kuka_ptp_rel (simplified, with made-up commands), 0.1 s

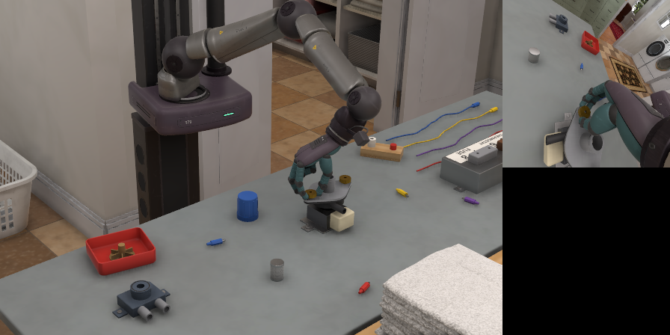R joints -40 66 -51 59 12 87 113, 617 75 98, 0 0 -100, -35 -94 0, 19, tips 12 30 124, 24 62 125, 6 65 126, -10 42 57, -22 41 52. Torso joints 728. Base. Camera 2046 -819 1014, -79 41 -45, 46 89 0

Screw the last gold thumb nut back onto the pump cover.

PTP_REL {A1 2.61, A2 1.37, A3 0.35, A4 -4.09, A5 2.64, A6 5.04, A7 5.90}
GRIP(4.1)
SET_ring({ring_x 0.1, ring_y 1.0, ring_z -0.4})
